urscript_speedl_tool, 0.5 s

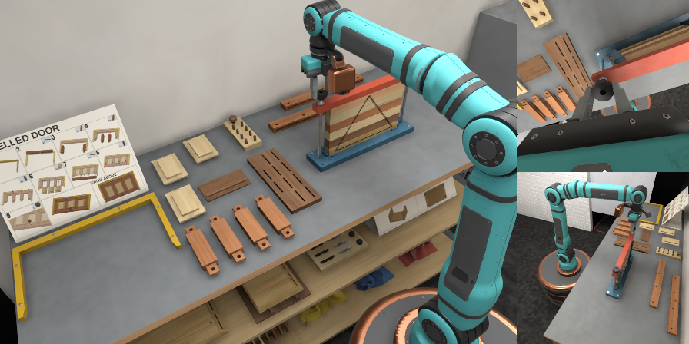R 136 637 1067, 0 100 0, 94 0 35, 34. Base. Camera 915, -5 66 75, 100 8 0

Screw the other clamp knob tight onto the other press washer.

speedl(in_tool([0.001, 0.000, 0.022, 0.00, 0.00, 0.00]), a=5)
rq_move(255)
set_base([0.000, 0.000, 0.000])
